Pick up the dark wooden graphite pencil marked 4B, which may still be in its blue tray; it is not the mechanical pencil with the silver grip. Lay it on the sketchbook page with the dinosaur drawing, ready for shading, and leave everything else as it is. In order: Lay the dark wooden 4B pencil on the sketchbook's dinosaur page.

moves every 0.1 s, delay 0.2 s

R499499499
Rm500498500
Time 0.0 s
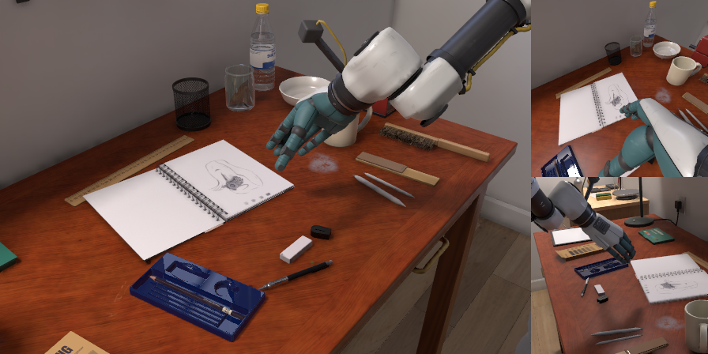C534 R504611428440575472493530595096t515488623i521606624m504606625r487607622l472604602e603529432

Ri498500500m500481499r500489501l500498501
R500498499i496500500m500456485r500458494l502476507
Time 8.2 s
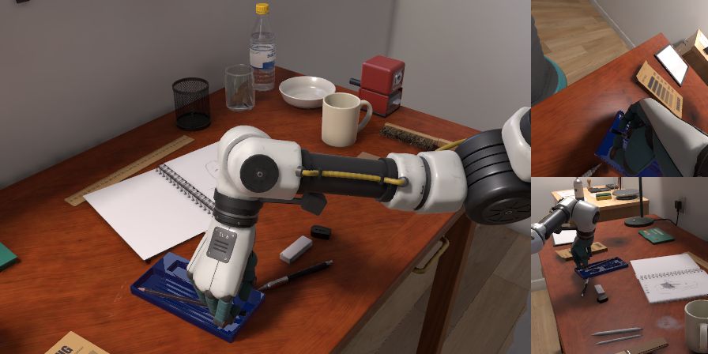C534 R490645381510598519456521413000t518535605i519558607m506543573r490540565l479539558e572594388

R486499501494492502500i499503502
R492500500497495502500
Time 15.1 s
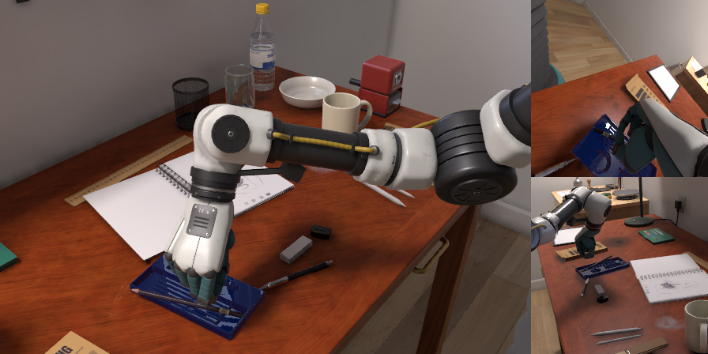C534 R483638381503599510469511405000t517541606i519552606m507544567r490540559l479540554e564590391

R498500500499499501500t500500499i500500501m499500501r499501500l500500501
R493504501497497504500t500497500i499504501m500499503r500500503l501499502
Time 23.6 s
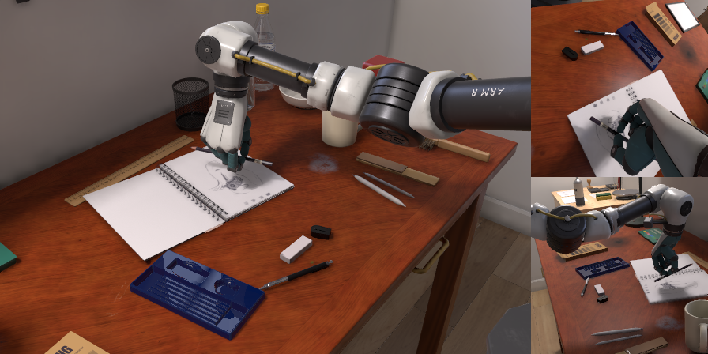C534 R488638464516591538466541415000t518537607i520554607m507545565r490542558l478541552e548586420

R501513498e504519508
R502507499500500501500e504513506
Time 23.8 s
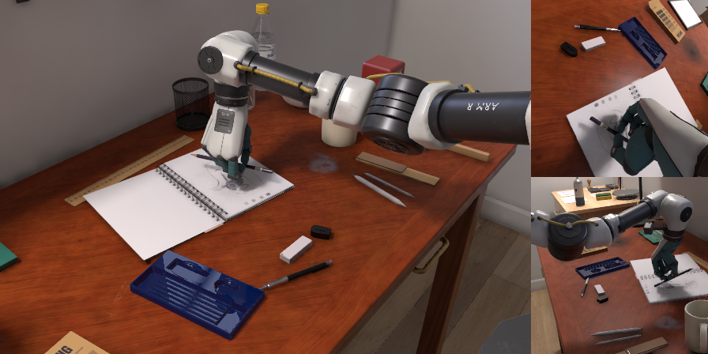C534 R488642464516591538466541415000t518537607i520554607m507545565r490542558l478541552e549590421

R502500499
hold
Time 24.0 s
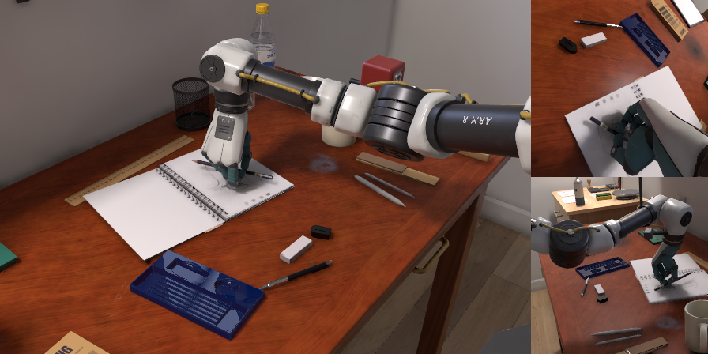C534 R487645464516591538466541415000t518537607i520554607m507545565r490542558l478541552e550594423

hold
hold
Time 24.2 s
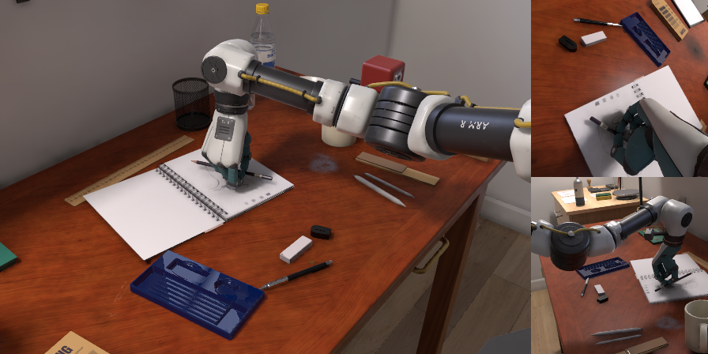C534 R487644465515591538466540415000t518537607i520554607m507545565r490542558l478541552e551595424

R501500498
R501500498
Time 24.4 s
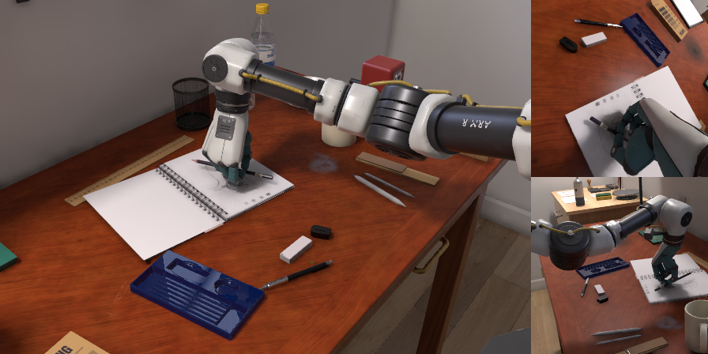C534 R488644464515591538466540415000t518537607i520554607m507545565r490542558l478541552e551595424

R502502498
R502506497
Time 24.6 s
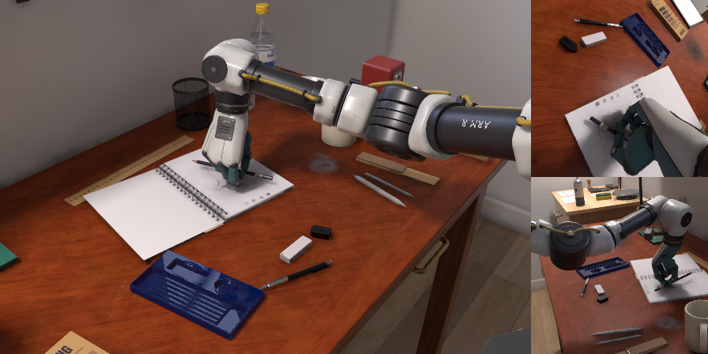C534 R487645464515592537466540415000t518537607i520554607m507545565r490542558l478541552e551595424

R502507497
R502505498
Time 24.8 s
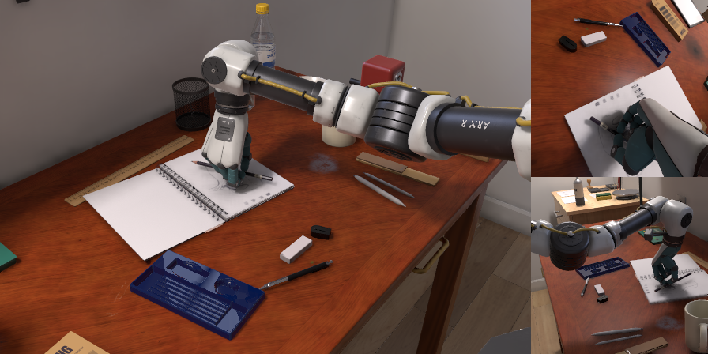C534 R488646464515592537466540415000t518537607i520554607m507545565r490542558l478541552e551596424

R502502499
Ri500498499
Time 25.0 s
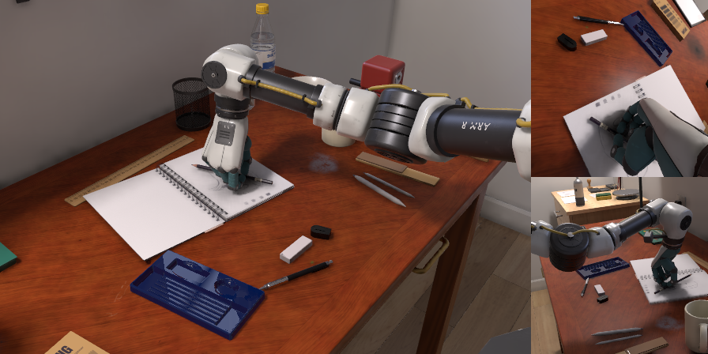C534 R487647464515592537466540415000t518536607i520553607m507545565r490542558l478541552e551596423

hold
hold
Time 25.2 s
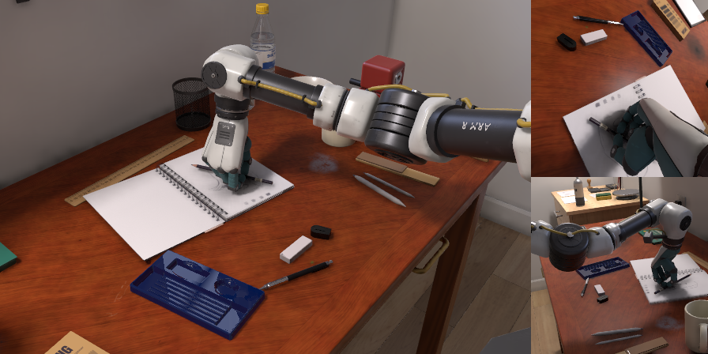C534 R487647464515592537466540415000t518536607i520552605m507545565r490542558l478541552e551596423

Rt500503498i500500501
hold
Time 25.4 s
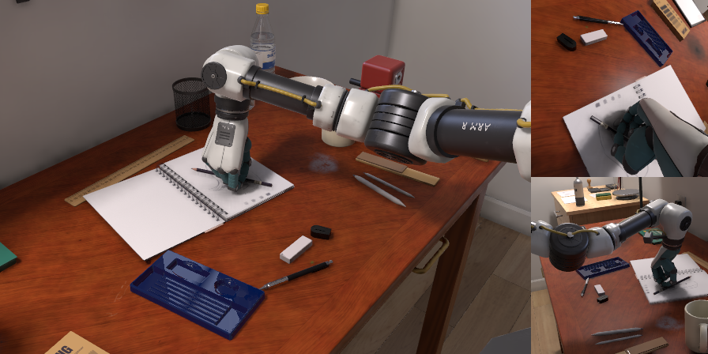C534 R487647464515592537466540415000t518539606i520551605m507545565r490542558l478541552e551596423

hold
hold
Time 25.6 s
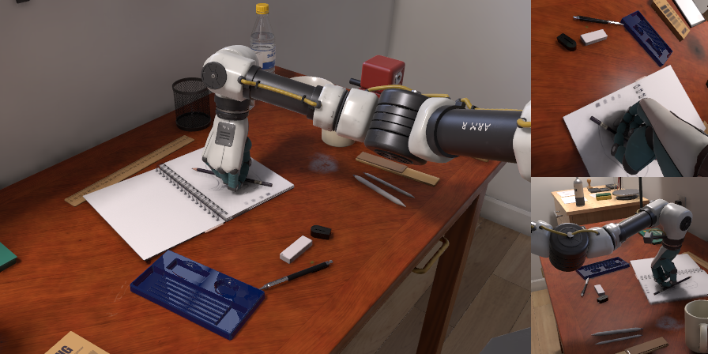C534 R487647464515592537466540415000t518539606i520551605m507545565r490542558l478541552e551596423

R502502500t500503499
R502503500
Rt499500499i499502501m500499502r500500502l501499501
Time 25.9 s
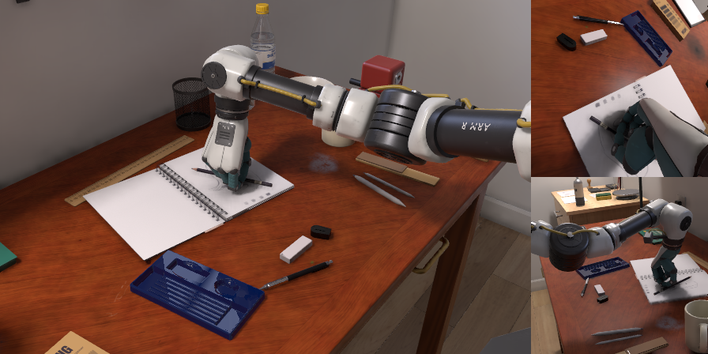C534 R487647464515592537466540415000t518539605i520551605m507545565r490542558l478541552e550596423

Rt499496500i498508502m499499506r500500504l500500503
Rt499493501i498511502m499499507r500497505l500499504
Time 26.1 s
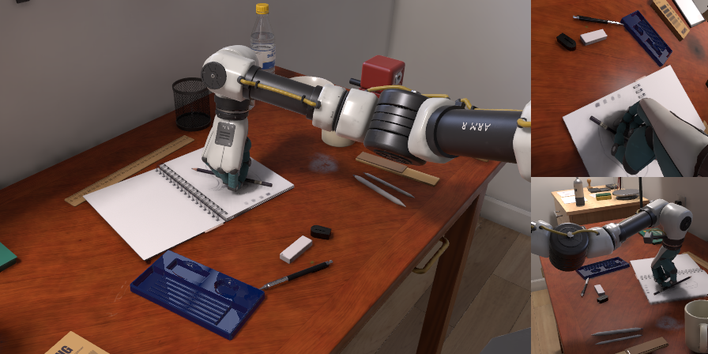C534 R487647464515592537466540415000t518539606i520551605m507545565r490542558l478541552e550596423

Rt500494501i498512503r500497504
Ri498512505m500500504r500498503
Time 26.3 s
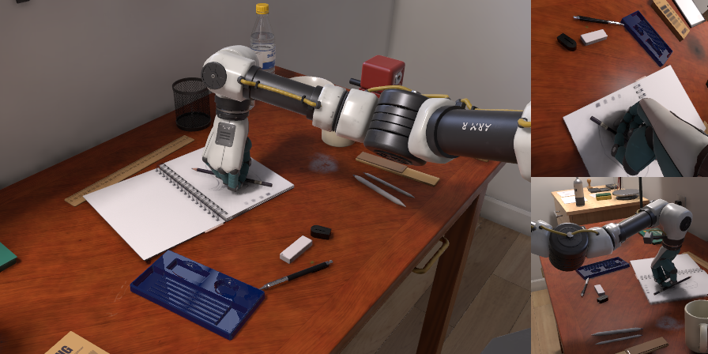C534 R488647464515592537466540415000t517537605i520552604m506543569r490542561l479541554e550596423

Ri497513505r500500502l500500502
R500503497i497514506
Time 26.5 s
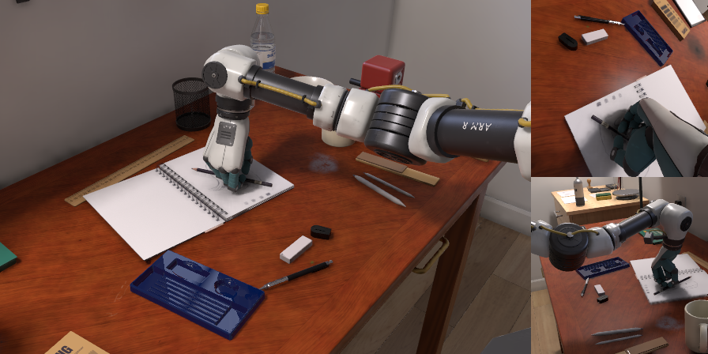C534 R488647464515592537466540415000t517533606i519554604m506543572r490539563l478540556e550596423

R500503497i497515506r500501501l500500502
R500500497i497515506r500501501
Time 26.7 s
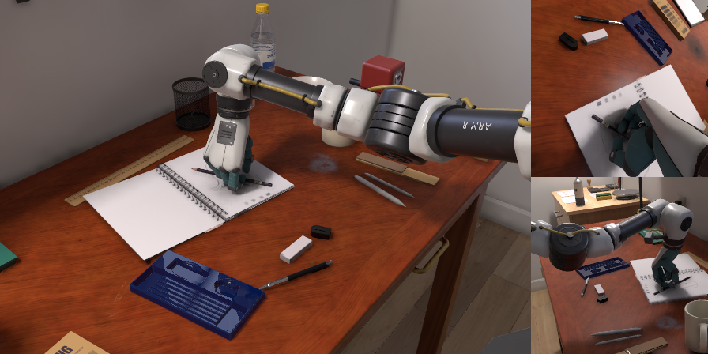C534 R488647465515592537466540415002t518532606i519556604m506543574r490539564l478540557e550596423

R500495497t500496500i497519505l501499501
R501486497i497518504
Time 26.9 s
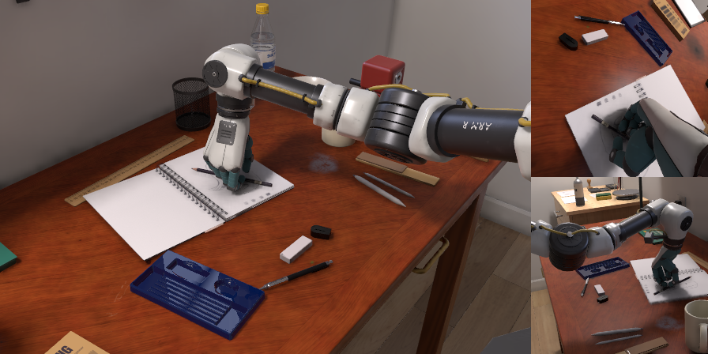C534 R488647464515592537466540415003t518532606i519558605m506543574r490539565l478540558e550596423

R502477497
R504466497500500502500i500499499
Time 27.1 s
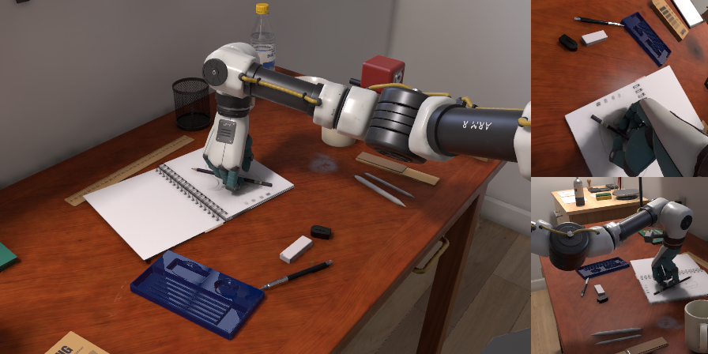C534 R488646464515592537466539415008t518531606i517566608m506543574r490540566l479540559e550596423

R505460497499500505500i502491498
R507460496498499506500i502490498
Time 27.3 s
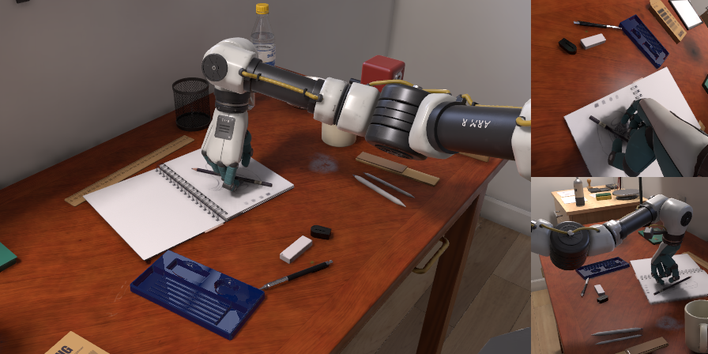C534 R487641464515592537466540415017t518528606i516577610m506543574r490540566l479539559e553592426

R508463494498499506500
R507469494498499505500i500497499
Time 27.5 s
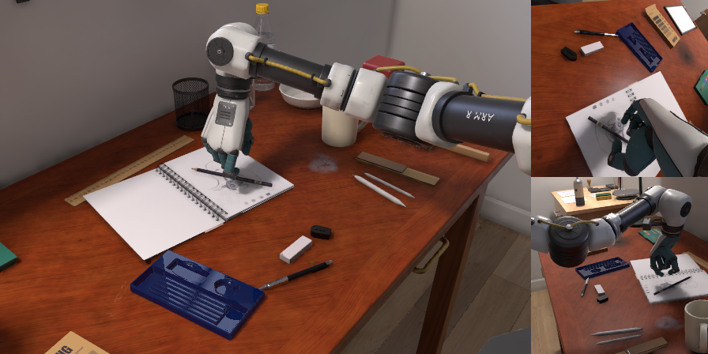C534 R488633463511593536465538414014t518528606i517570609m506543574r490540566l479539559e558586430

R506474494498500504500
R504484495
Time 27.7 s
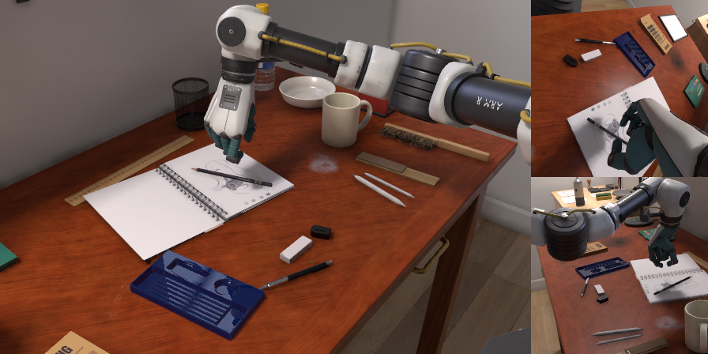C534 R489626462507593535464535414012t518528606i518567608m506543574r490540566l479539559e564576434

hold
hold
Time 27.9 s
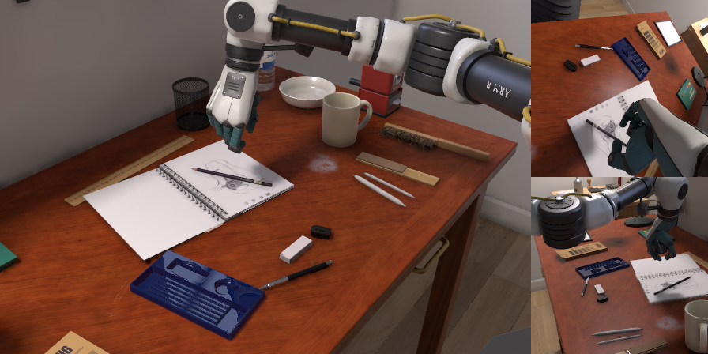C534 R490623462506594534464534413011t518528606i517566608m506543574r490540566l479539559e565572435

hold
hold
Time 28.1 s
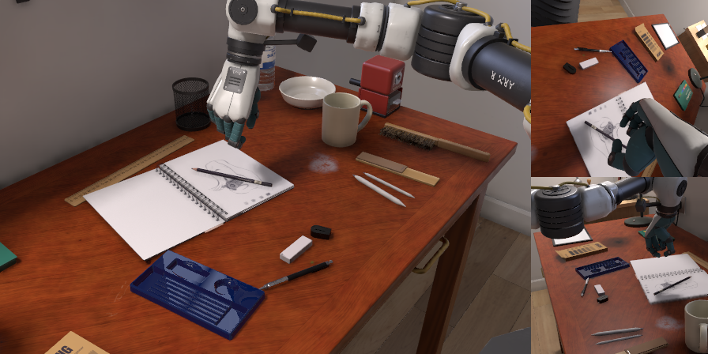C534 R490621461505594534463533413011t518528606i517566608m506543574r490540566l479539559e566568435

R503498498
hold
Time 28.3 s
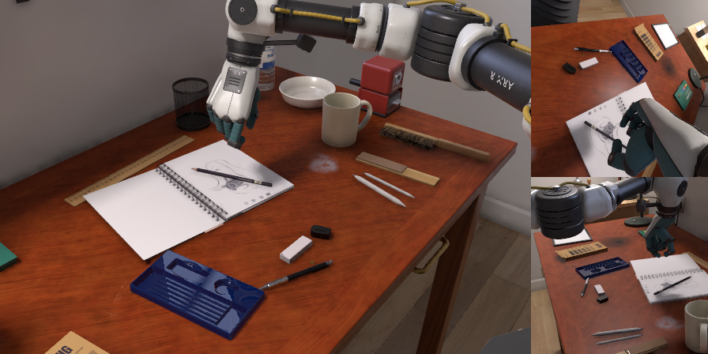C534 R490621461505594534463533413011t518528606i517566608m506543574r490540566l479539559e566568435

hold
hold
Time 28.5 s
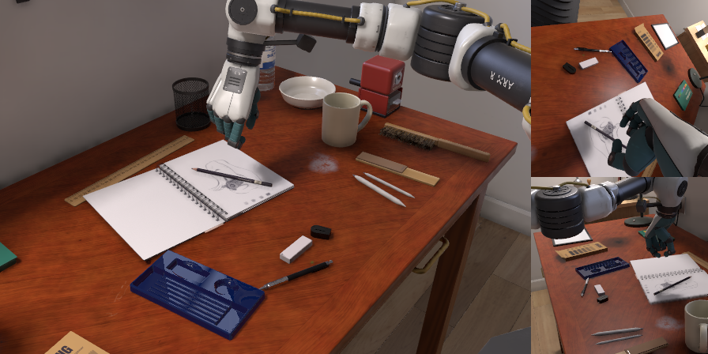C534 R490621461505594534463533413012t518528606i517566608m506543574r490540566l479539559e566568435

hold
hold
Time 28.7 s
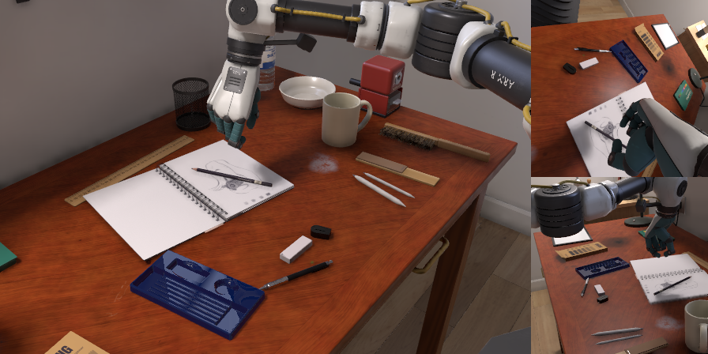C534 R490621461505594534463533413012t518528606i517566608m506543574r490540566l479539559e566568435

hold
hold
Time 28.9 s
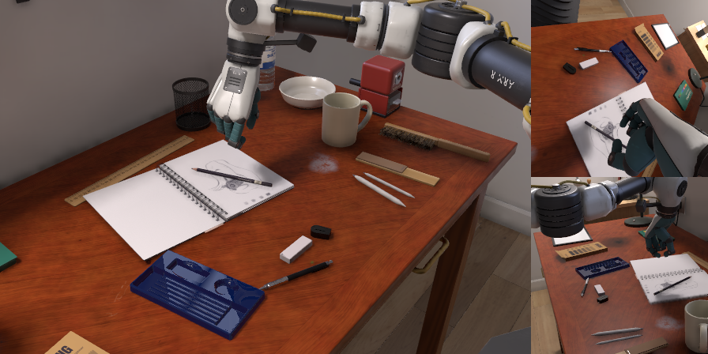C534 R490621461505594534463533413012t518528606i517566608m506543574r490540566l479539559e566568435

hold
hold
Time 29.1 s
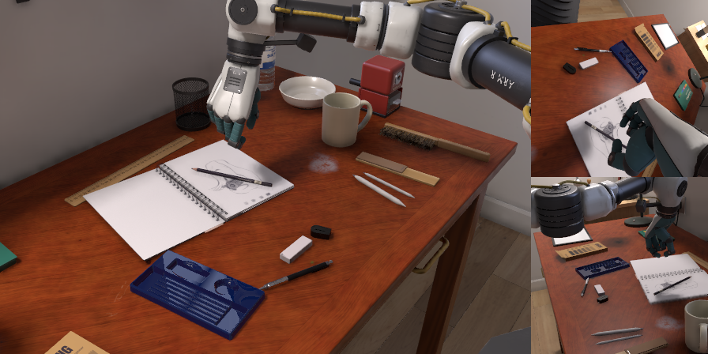C534 R490621461505594534463533413012t518528606i517566608m506543574r490540566l479539559e566568435

hold
hold
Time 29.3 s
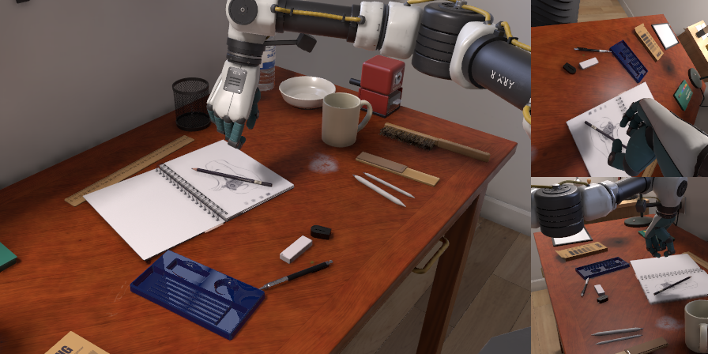C534 R490621461505594534463533413012t518528606i517566608m506543574r490540566l479539559e566568435

done
